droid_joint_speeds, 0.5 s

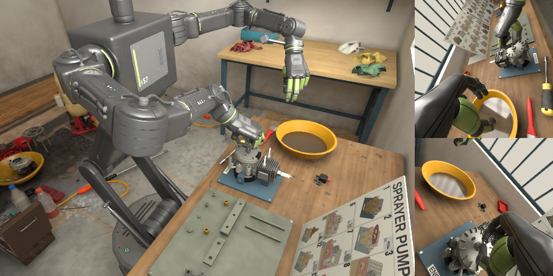R joints 91 26 -107 119 38 -66 87, 442 2 943, 8 4 -100, 92 37 8, 0, tips 18 35 106, 19 55 108, 6 45 62, -10 43 56, -22 42 51. L joints 96 64 -96 98 113 -57 -35, 491 250 1031, 1 -1 -100, -46 89 -1, 46, tips 15 -16 124, 24 -77 125, 7 -78 125, -10 -40 66, -21 -39 59. Torso joints 454. Base. Camera 627 -635 1476, -37 71 -60, 89 45 -2

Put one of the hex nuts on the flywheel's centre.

[-0.02, 0.01, -0.01, 0.00, -0.03, 0.01, 0.00, 1.00, 0.000, 0.000, 0.000, 0.000, 0.000, 0.000, 0.000, 0.000, 0.000, 0.000, 0.000, 0.000, 0.000, 0.000, 0.000, 0.00, 0.00, 0.00, 0.00, 0.00, 0.00, 0.00, 0.52, 0.000, 0.000, 0.000, 0.000, 0.000, 0.000, 0.000, 0.000, 0.000, 0.000, 0.000, 0.000, 0.000, 0.000, 0.000, 0.000, 0.000, 0.000, 0.000]
